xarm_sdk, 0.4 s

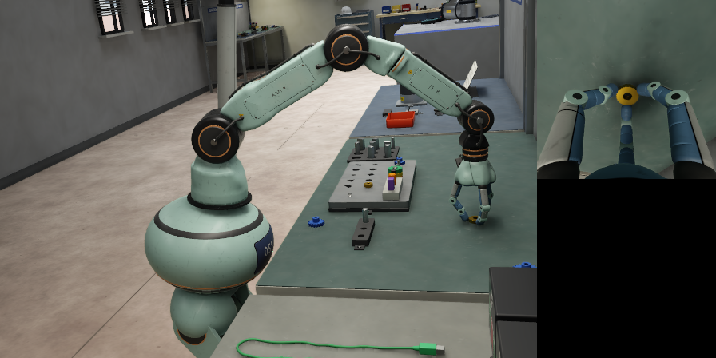R 584 99 -4, -1 0 -100, 99 -15 -1, 32, tips 0 -23 147, 21 13 147, -21 12 146. Base. Camera 515 -1375 572, -28 92 -29, 96 26 -11
arm.set_servo_cartesian([584.0, 98.9, -4.2, -179.5, 0.0, 81.4])
arm.set_gripper_position(190)
arm.move_thumb(0.0, -22.5, 146.8)
arm.move_index(21.3, 13.3, 146.8)
arm.move_middle(-20.7, 12.1, 146.4)
base.move(0.0, 0.0, 0.0)

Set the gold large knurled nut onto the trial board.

arm.set_servo_cartesian([584.1, 98.8, -1.9, -179.5, 0.0, 81.4])
arm.set_gripper_position(89)
arm.move_thumb(0.0, -14.4, 143.4)
arm.move_index(11.3, 7.2, 142.5)
arm.move_middle(-12.4, 6.7, 143.1)
base.move(0.0, -0.1, 0.0)
